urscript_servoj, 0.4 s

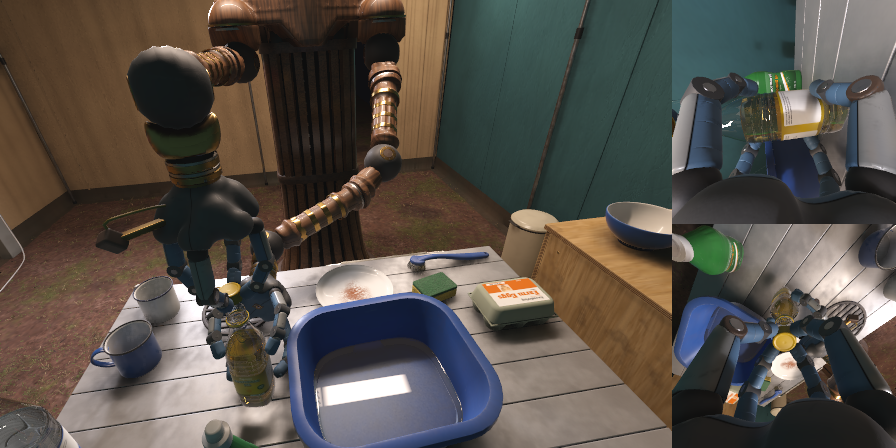R joints 16 90 -86 37 87 -93 -153, 929 -211 260, 0 0 -100, -99 10 0, 30, tips 0 -25 178, 26 0 178, 1 25 178, -24 0 178. L joints -7 53 -80 57 -32 -58 143, 918 -210 87, 98 -8 -19, -20 -69 -69, 102, tips 0 61 179, 61 0 179, 0 -61 179, -61 0 179. Torso joints 305. Camera 1319 -87 583, -86 9 -50, 14 99 -5
servoj([0.2705, 1.5790, -1.4934, 0.6444, 1.5104, -1.6204, -2.6659]) # right
rq_move(215) # right
set_thumb([0.000, -0.025, 0.178]) # right
set_index([0.026, 0.000, 0.178]) # right
set_middle([0.001, 0.025, 0.178]) # right
set_ring([-0.024, 0.000, 0.178]) # right
servoj([-0.1149, 0.9197, -1.3894, 0.9950, -0.5522, -1.0110, 2.4931]) # left
rq_move(122) # left
set_thumb([0.000, 0.061, 0.179]) # left
set_index([0.061, 0.000, 0.179]) # left
set_middle([0.000, -0.061, 0.179]) # left
set_ring([-0.061, 0.000, 0.179]) # left
set_torso([0.305])

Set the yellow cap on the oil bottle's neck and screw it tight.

servoj([0.2784, 1.5734, -1.4870, 0.6629, 1.4995, -1.6166, -2.7984]) # right
rq_move(235) # right
set_thumb([0.000, -0.013, 0.172]) # right
set_index([0.005, -0.001, 0.167]) # right
set_middle([0.001, 0.006, 0.168]) # right
set_ring([-0.006, 0.002, 0.169]) # right
rq_move(155) # left
set_thumb([0.000, 0.053, 0.179]) # left
set_index([0.054, 0.000, 0.179]) # left
set_middle([0.000, -0.053, 0.179]) # left
set_ring([-0.054, 0.000, 0.179]) # left
